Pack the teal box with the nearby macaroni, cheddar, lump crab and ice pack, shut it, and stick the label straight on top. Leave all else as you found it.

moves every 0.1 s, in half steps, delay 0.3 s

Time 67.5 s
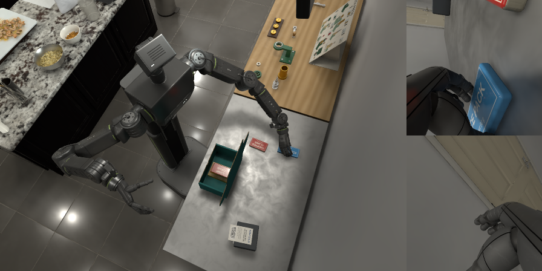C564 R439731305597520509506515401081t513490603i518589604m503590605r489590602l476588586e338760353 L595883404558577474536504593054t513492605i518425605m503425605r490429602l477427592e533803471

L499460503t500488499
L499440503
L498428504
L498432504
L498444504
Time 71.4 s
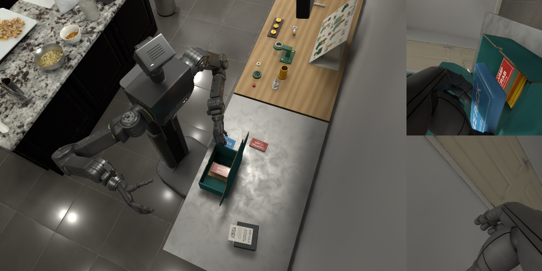C564 R438731305597520509506515401081t513490603i518589604m503590605r489590602l476588586e338760353 L501844403550579466541513590052t513492604i517426606m503429605r490432602l477431592e497819511

L488526417503496493500
L494518447502498496500
hold
L500504493
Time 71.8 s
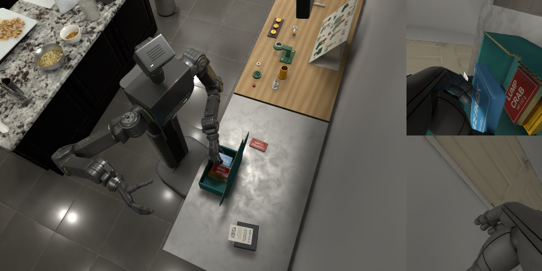C564 R438731304597520509506515401081t513490603i518589604m503590605r489590602l476588586e338760353 L496848380555578471539506592052t513492604i517426606m503429605r490432602l477431592e490832485

hold
hold
hold
hold
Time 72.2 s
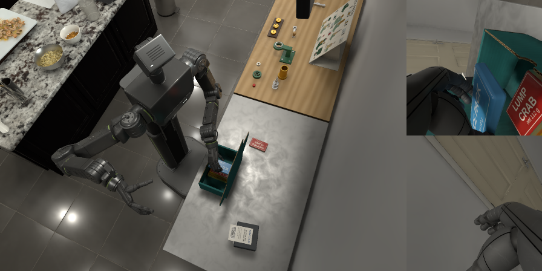C564 R438731304597520509506515401081t513490603i518589604m503590605r489590602l476588586e338760352 L496851373557577473539504592052t513492604i517426606m503429605r490432602l477431592e488833478

hold
L501498506
hold
hold
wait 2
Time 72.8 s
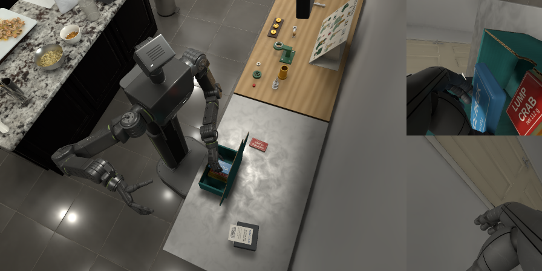C564 R438731304597520509506515401081t513490603i518589604m503590605r489590602l476588586e338760353 L496851373557577472539505592052t513492604i517426606m503429605r490432602l477431592e488833478

L501524502
L501550502501502497500
L501572502
L499574503
L499564503
